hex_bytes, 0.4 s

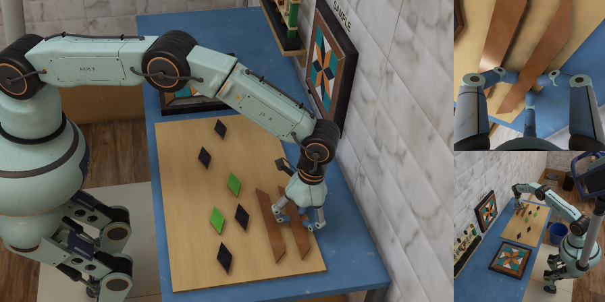R 179 991 806, -9 100 -2, 98 9 18, 31, tips 0 -28 134, 18 12 134, -18 12 134. Base. Camera 1003, 1 69 73, 100 -1 0

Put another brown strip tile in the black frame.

800800800800800800E108008277F07DC7EA7E98177D07E7800800800
